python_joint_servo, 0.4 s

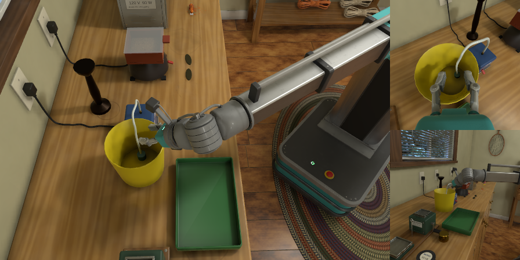R joints 14 201 204 -51 -67 72, 952 -362 174, 21 -78 -58, -96 -26 0, 35. Torso joints 663. Camera 1188 29 839, -41 -39 -83, -69 73 0
arm.servo_j([0.238, 0.201, 0.204, -0.886, -1.166, 1.262])
arm.gripper.move(0.035)
torso.move(0.663)

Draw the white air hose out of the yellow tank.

arm.servo_j([0.236, 0.201, 0.203, -0.898, -1.164, 1.268])
torso.move(0.650)
